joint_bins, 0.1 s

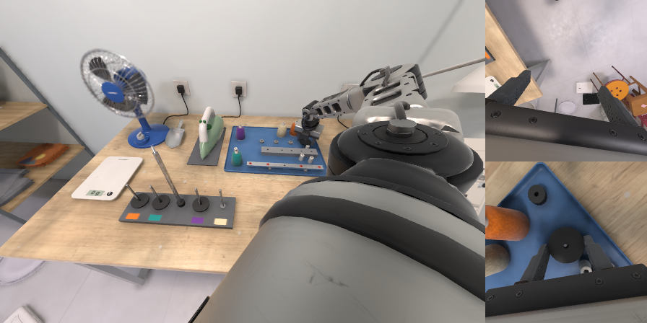R joints 75 90 -118 62 -92 41 66, 250 -753 27, 3 -38 -93, -100 -9 1, 57. L joints -18 128 30 93 126 -94 20, 400 366 396, 0 0 -100, 0 100 0, 110. Torso joints 445. Base. Head -51 45. Camera 91 -63 520, 44 -55 -71, -78 -63 0

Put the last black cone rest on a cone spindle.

132 131 135 137 117 139 135 109 127 128 128 128 128 128 128 255 128 128 128 128 128 128
